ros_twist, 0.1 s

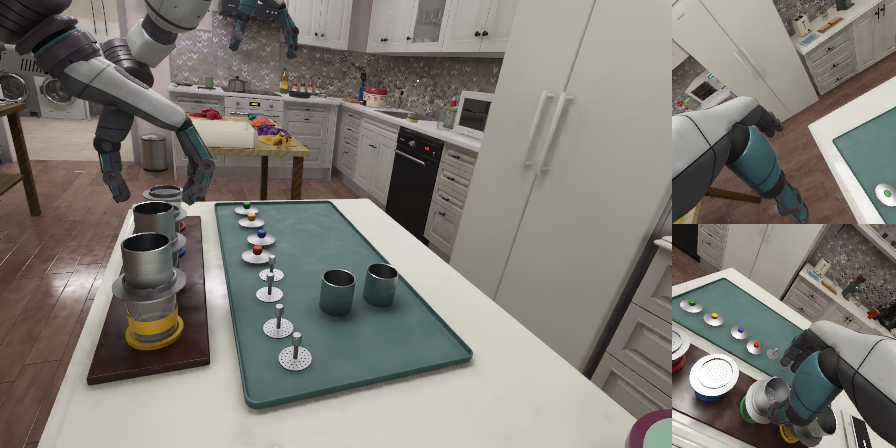R 577 -257 172, 1 0 -100, 100 -4 1, 66, tips 21 15 153, 30 101 155, 5 101 154. L 818 189 384, 0 0 -100, -100 0 0, 119, tips 22 14 152, 30 -130 154, 6 -130 154. Camera 607 -798 353, 39 83 -39, 92 -38 11

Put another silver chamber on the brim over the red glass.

right_twist: {linear: {x: 0.183, y: -0.057, z: 0.006}, angular: {x: 0.02, y: 0.03, z: -0.26}}
right_gripper: {position: 0.061}
right_thumb: {thumb_x: 0.000, thumb_y: 0.000, thumb_z: 0.000}
right_index: {index_x: 0.000, index_y: 0.000, index_z: 0.000}
right_middle: {middle_x: 0.000, middle_y: 0.000, middle_z: 0.000}
left_twist: {linear: {x: 0.000, y: 0.000, z: 0.000}, angular: {x: 0.00, y: 0.00, z: 0.00}}
left_gripper: {position: 0.119}
left_thumb: {thumb_x: 0.000, thumb_y: 0.000, thumb_z: 0.000}
left_index: {index_x: 0.000, index_y: 0.000, index_z: 0.000}
left_middle: {middle_x: 0.000, middle_y: 0.000, middle_z: 0.000}
